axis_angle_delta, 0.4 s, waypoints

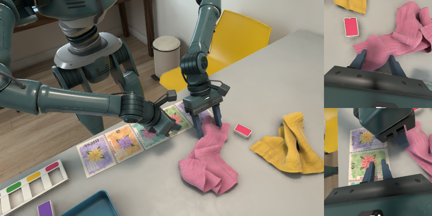R 499 -4 17, 8 65 -76, 99 -13 0, 20. L 588 63 21, 47 -9 -88, -19 -98 0, 64. Base. Camera 824 -323 554, -54 45 -71, 67 74 -4

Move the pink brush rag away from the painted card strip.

right position: -0.3 0.0 -0.8; rotation: -0.74 0.60 0.31 0.7; gripper: 2.0
left position: 0.1 0.0 -0.1; rotation: -0.28 0.93 0.24 0.4; gripper: 5.4
base: 0.0 0.0 0.0
